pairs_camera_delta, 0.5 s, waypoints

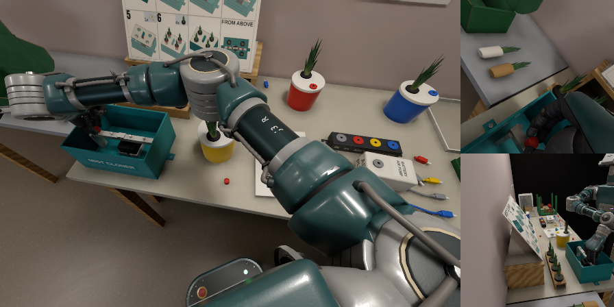R -391 -76 578, -1 54 84, -24 -82 52, 9, tips 15 34 125, 23 58 125, 7 59 125, -10 41 61, -21 40 55. Base. Head -22 57. Camera 555, 0 -54 -84

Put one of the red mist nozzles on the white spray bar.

position x=+0 y=+0 z=+1 rotation rx=+0.1 ry=+0.3 rz=-0.3 grip=+7 thumb thumb_x=+0 thumb_y=-4 thumb_z=+0 index index_x=+0 index_y=+4 index_z=+0 middle middle_x=+0 middle_y=+3 middle_z=+0 ring ring_x=+0 ring_y=+0 ring_z=+0 little little_x=+0 little_y=+0 little_z=+0 | base forward=+0 left=+0 turn_left=+0.0 | head pan=+0.1 tilt=+0.0
